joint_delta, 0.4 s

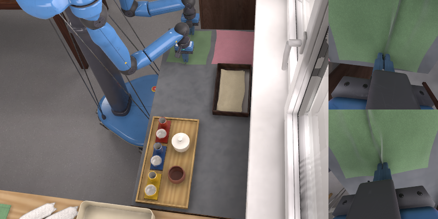R joints -42 3 97 0 -100 -46, 359 34 13, 0 1 -100, 100 -4 0, 2. L joints 4 -11 112 0 -101 -96, 367 233 14, 0 -1 -100, -100 4 0, 6. Torso joints 641. Base. Camera 645 -1162 1479, -20 50 -84, 98 16 -14

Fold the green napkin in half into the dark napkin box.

R501498515499488500502 L497500512497488505499 B500500500
